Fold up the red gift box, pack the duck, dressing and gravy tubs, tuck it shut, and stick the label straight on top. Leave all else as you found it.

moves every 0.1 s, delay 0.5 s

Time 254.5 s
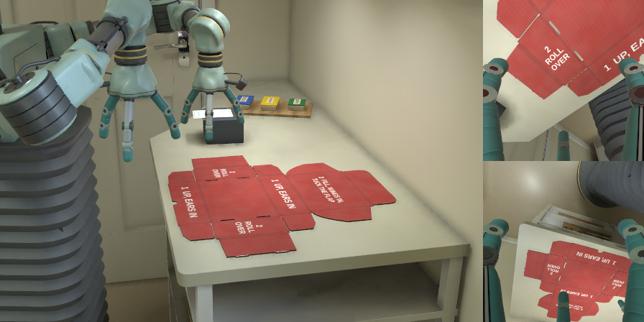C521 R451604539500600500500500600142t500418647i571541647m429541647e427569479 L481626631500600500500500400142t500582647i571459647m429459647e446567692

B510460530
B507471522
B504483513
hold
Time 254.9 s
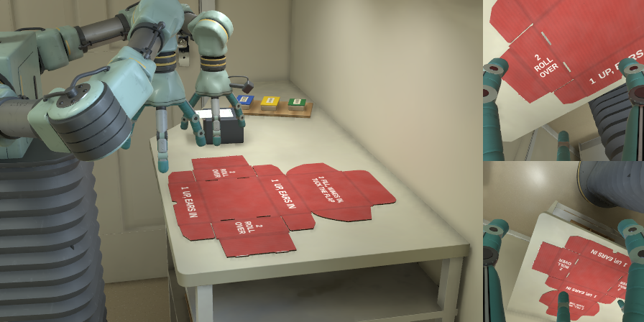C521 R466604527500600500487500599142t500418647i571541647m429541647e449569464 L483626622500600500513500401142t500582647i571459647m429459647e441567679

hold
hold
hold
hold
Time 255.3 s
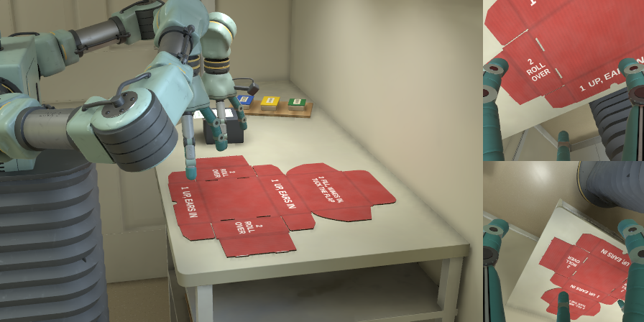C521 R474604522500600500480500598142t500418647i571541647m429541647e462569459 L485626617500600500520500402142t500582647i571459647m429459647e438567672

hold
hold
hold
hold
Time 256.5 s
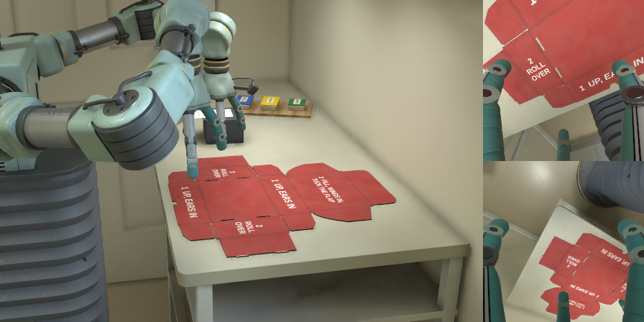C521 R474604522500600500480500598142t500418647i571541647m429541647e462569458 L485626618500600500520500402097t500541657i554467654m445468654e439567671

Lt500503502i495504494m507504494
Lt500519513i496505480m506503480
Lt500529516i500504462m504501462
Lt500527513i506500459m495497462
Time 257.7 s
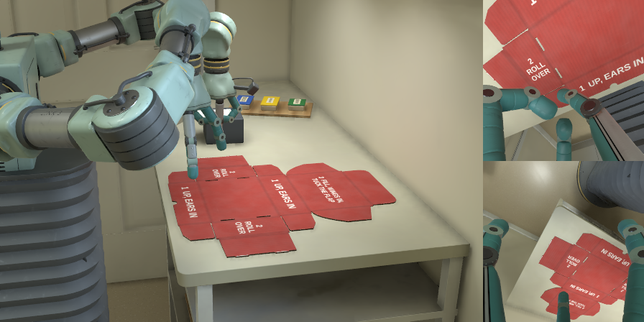C521 R474603522500600500480500598142t500418647i571541647m429541647e462569458 L485626618500600500520500402008t500499647i515491611m484492611e439567671

Rt500589475i452477505m546473505
Rt500559474i468484501m531482501
Rt500528482
Rt500507495i494497499
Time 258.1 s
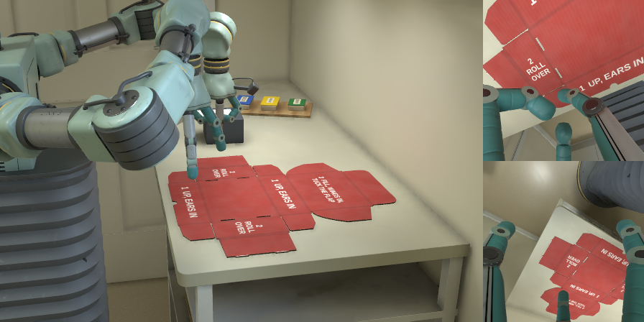C521 R474604522500600500480500598100t500459657i557534653m442533653e462569458 L485626618500600500520500402010t500500647i517491608m483491608e439567671

Rt500496503i493495494m508496494
Rt500480513i494493480m507496480
Rt500473514i498494462m505498462
Rt500475510i505499459m497502459
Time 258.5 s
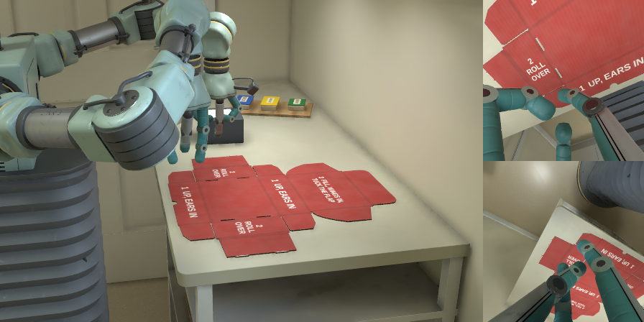C521 R474604522500600500480500598036t500532631i518515656m480511656e462569458 L485626618500600500520500402010t500500647i517491608m483491608e439567671

Ri506503474m494504474
hold
Rt500495502i503503497m497503497
Ri502502496m498502497
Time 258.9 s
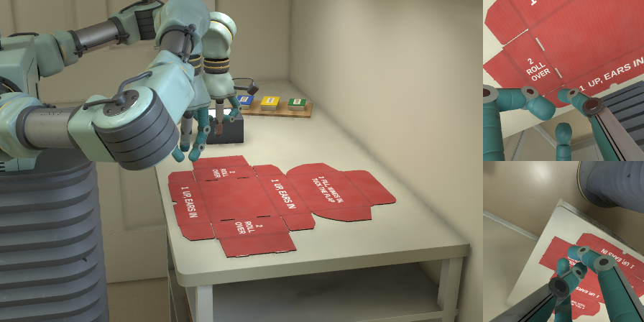C521 R474604522500600500480500598012t500519640i510505638m490504637e462569458 L485626618500600500520500402010t500500647i517491608m483491608e439567671

R500499502m499501497 L499498501500497500500
R504500505 L500497503500490500500
R508502510 L501496505499480500500
R513503514 L502495508499471500500
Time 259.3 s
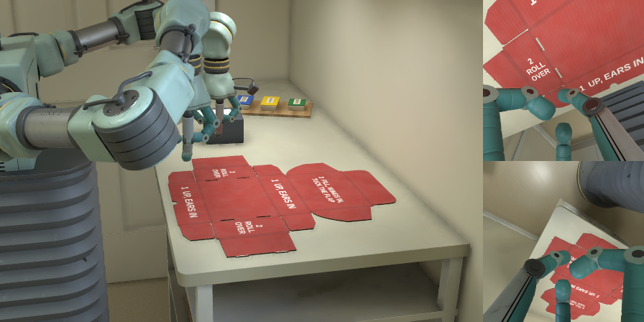C521 R474603522500600500480500598009t500501647i516509611m484509611e462569458 L485626618500600500520500402010t500500647i517491608m483491608e439567671

R515504518501500500500 L503495509498465500500
R517504519 L503494510499462500500
R517505519 L503494510499461500500
R517506518 L502494509499460500500
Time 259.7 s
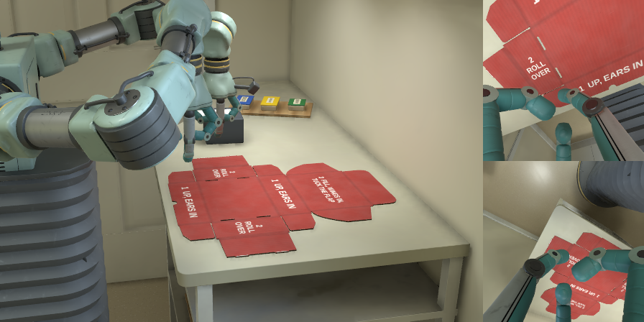C521 R475604524500600500480500598010t500500647i517510608m484509608e463569459 L485625618500600500530500405010t500500647i517491608m483491608e438567672

R516507518501501500500 L503496509499460500500
R516508518 L503497509499460501500
R516509517 L503498510499461501500
R516510517 L503499510499461501500
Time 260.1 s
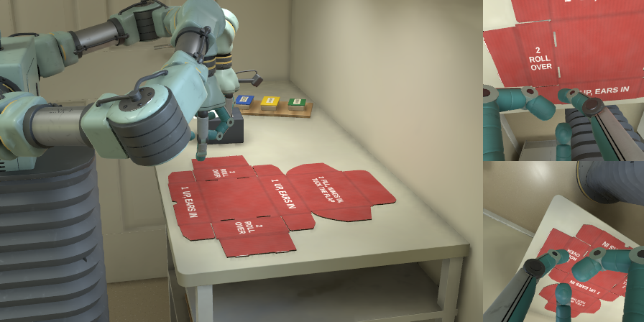C521 R482606530499600501480499598010t500500647i517510608m484509608e466570465 L487624622500600498568499427010t500500647i517491608m483491608e437569673

R515511517501500499500 L503499509499461501500
R514512517 L503500509499461501500
R514513516 L503500509499461501500
R514513515501501500500 L503502509500461501500e501513501
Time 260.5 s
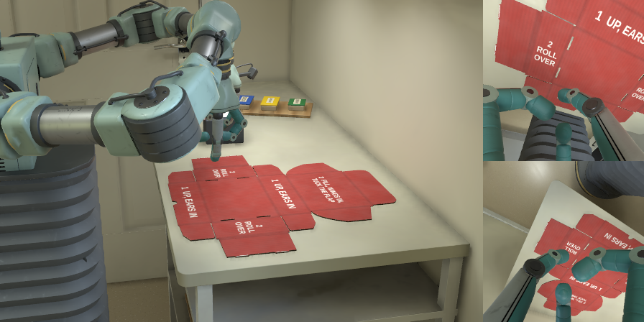C521 R488609536499600502481498598010t500500647i517510608m484509608e470572471 L488623625500600497594499467010t500500647i517491608m483491608e437571675

R514514515 L503504509500461501500
R514515515501501500500 L503506509499461502500
R514516514 L503507509499461502500
R513515514 L503507509499460502500
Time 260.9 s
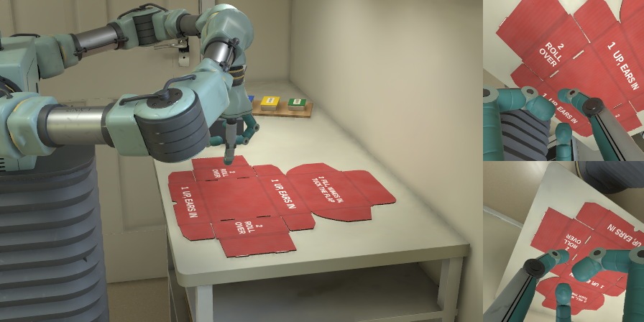C521 R494614543499600502481498598010t500500647i517510608m484509608e473574476 L490623629501600496598500520010t500500647i517491608m483491608e436573676

R513516514501501500500 L502507509500461501500
R512516514 L503507509500461501500
R512517513 L503509509499461501500
R512517513 L503511509499460502500
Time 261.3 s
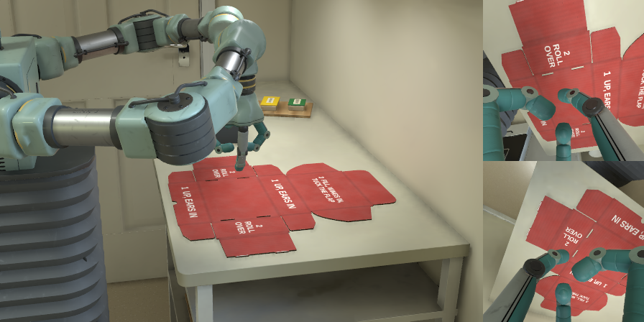C521 R499619547499600503482497598010t500500647i517510608m484509608e475577482 L491625631501600495581502558010t500500647i517491608m483491608e436578677

R512517513501501499500 L503512509499460502500
R512518513 L503512509499461502500
R511517512 L503511508499463502500
R510514510 L502509507500468501500
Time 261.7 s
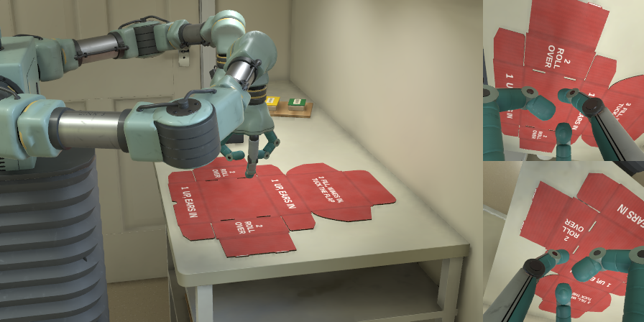C521 R504625552499600504483496598010t500500647i517510608m484509608e477581487 L493628635501600495545504589010t500500647i517491608m483491608e435582678

R507510508 L501507505500476501500
R503505504 L500503503500486500500
hold
hold
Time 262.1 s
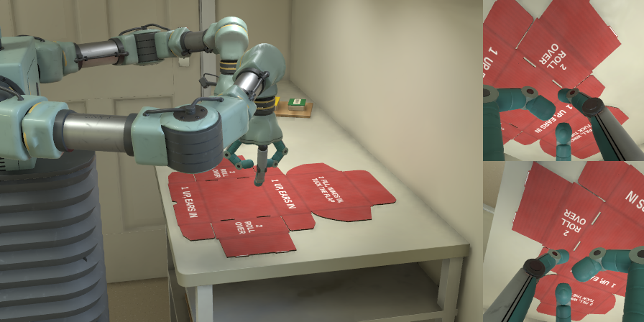C521 R509633557499600505483495599010t500500647i517510608m484509608e478585492 L494633638501600494494506600010t500500647i517491608m483491608e435588678

L499498499
R499499499
hold
hold
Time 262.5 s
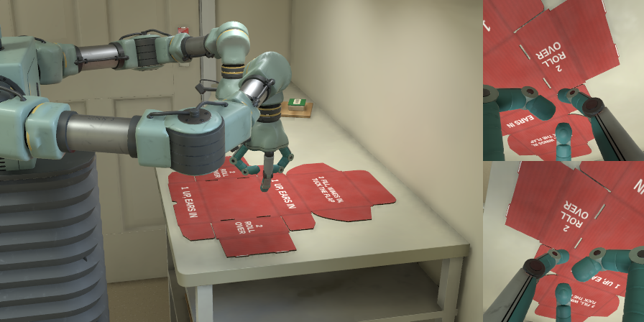C521 R511635559499600505484495599010t500500647i517510608m484509608e479587494 L495635640501600494477506597010t500500647i517491608m483490608e434590679

R499498499 L498497499
R498497499
hold
R498498499
hold
L499499499
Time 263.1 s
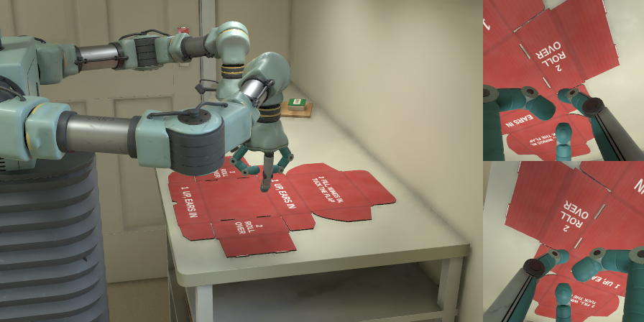C521 R511635559500600505484495599010t500500647i517510608m484509608e479587494 L495635640502600494477506597010t500500647i517491608m483490608e434590679

hold
R499506499 L499506499
R499515499 L499515499
R499528500 L499527499
R499536500 L499535499e500526496
R499537500 L500536499e500527495
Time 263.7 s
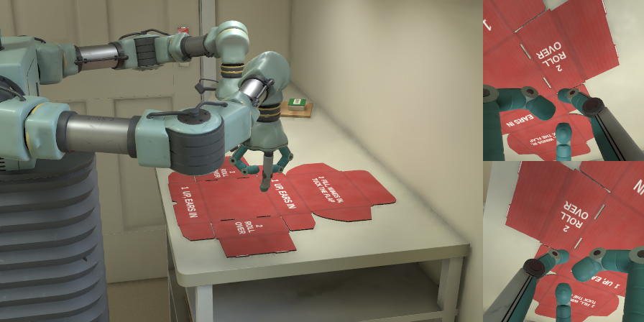C521 R511635559500600505484495599010t500500647i517510608m484509608e479587494 L495635639502600494477506597010t500500647i517491608m483491608e434590679

R499532500 L499532500e500525495
R499525499 L499526500
R499521499 L498522499
R499516499 L499516499
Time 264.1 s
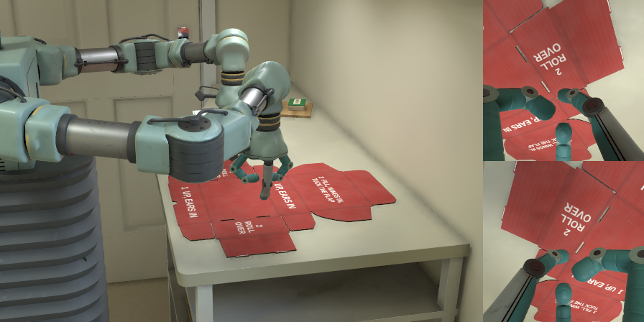C521 R511643559499600505484495599010t500500647i517510608m484509608e478592494 L495643639502600495477506597010t500500647i517491608m483490608e434595678

R499512499 L499511499
R499505500
hold
R500502495500500501500 L500502493
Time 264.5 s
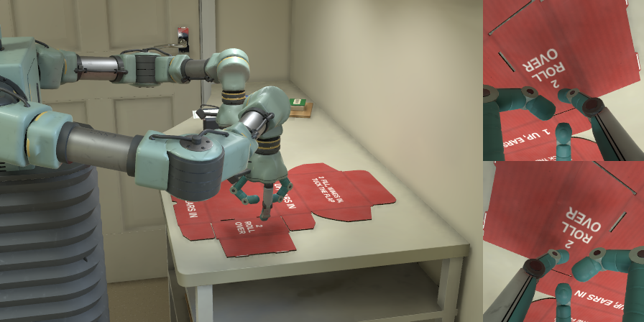C521 R511653559499600505484495599010t500500647i517510608m484509608e477599494 L495653639501600494477506597010t500500647i517491608m483490608e433603678

R501502487t500498501 L502502486
R502502480 L503502479
R503501477t500495502 L503502476
R503501476t500494503 L502501475t500502501
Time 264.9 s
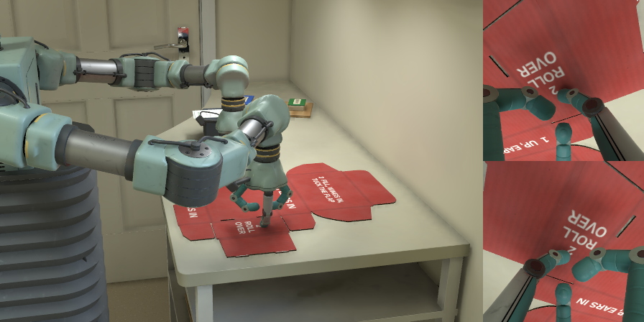C521 R511656559500600505484495599011t500501646i517510608m484509608e477601494 L495656639502600495477506597010t500499646i517491608m483490608e433604677

R503500477 L502502476
R502500482t500493504 L501502483t500502502
L500502490t500502502
R500501495t500493504
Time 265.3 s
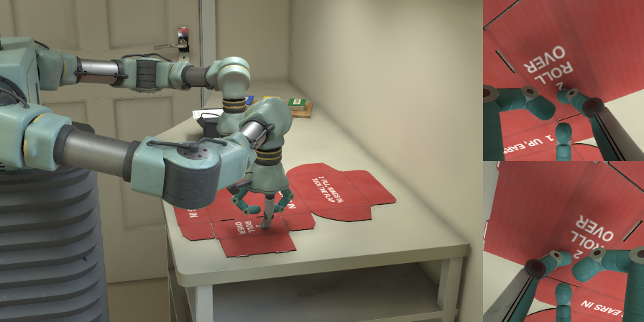C521 R512656554499600505484495599012t500504645i517510608m484509608e476601490 L496656634502600494477506597011t500499646i517491608m483490608e435605675

Rt500493504 L499502498
Rt500492504
Rt500492505 Lt500503502
R501501493t500491505 L500502493
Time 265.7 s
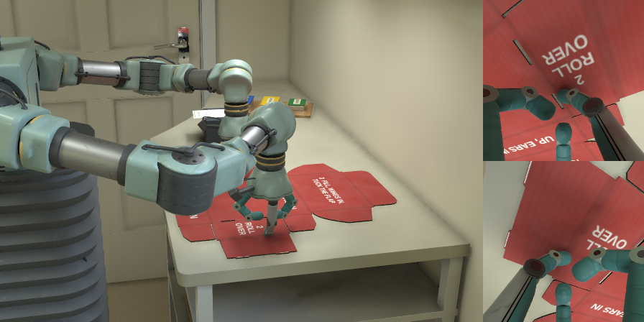C521 R513656548499600505484495599011t500502645i517510608m484509608e475600485 L497656628502600495477506597010t500499647i517491608m483490608e438605671

R502501488 L501502488
R503502483t500491505 L501503483t500503501
R502502481t500492504 L501503481
R502502480 L501502481
R502502480t500491504 L502502481
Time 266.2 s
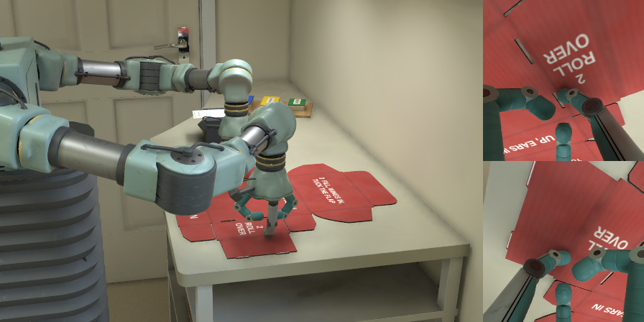C521 R513656548499600505484495598011t500502645i517510608m484509608e475600485 L497656628502600494477506597010t500499647i517491608m483490608e438605671

R501501485t500490505 L501502486
R500501490 L500501493
R499496496 L498496498
R499491498500500500500t500489505 L498490501t500504503
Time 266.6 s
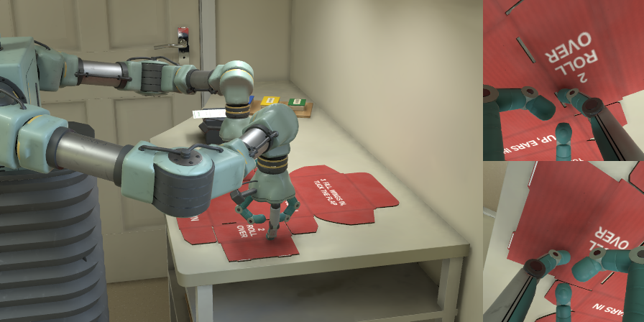C521 R514656543499600505484495598011t500502646i517510608m484509608e474600481 L498656623502600494477506597010t500499646i517491608m483490608e441605667

R501485502504501500500 L499485508496499499500
R503480508510502501500 L501481517491498497500t500500501
R505476513515503502500t500504498 L501480526486497496500t500498498
R506476516517503502500t500508497 L502480531483497495500t500497498
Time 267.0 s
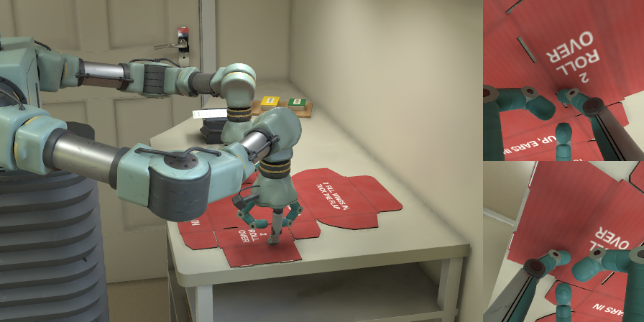C521 R514656539499600505484494598011t500501646i517510608m484509608e473599479 L499656619502600494477506597010t500499646i517491608m483490608e442605665

R509477514518503502500t500508497 L503480532482497495500
R512480511518503502500 L504480532482497495500
R517483503518503502500t500502499 L508482530483497495500
R521487496518503502500 L514485528483497494500
